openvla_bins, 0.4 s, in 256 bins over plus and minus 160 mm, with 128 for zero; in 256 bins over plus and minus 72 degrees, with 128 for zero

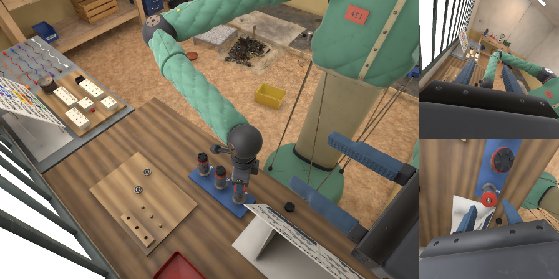R 100 133 807, 5 61 79, 20 -78 59, 57. L 125 28 288, -65 -52 56, 70 -70 16, 60. Base. Camera 888, -5 -61 -79

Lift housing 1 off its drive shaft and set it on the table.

129 144 150 128 129 129 132 128 128 128 128 128 128 139 128 128 128
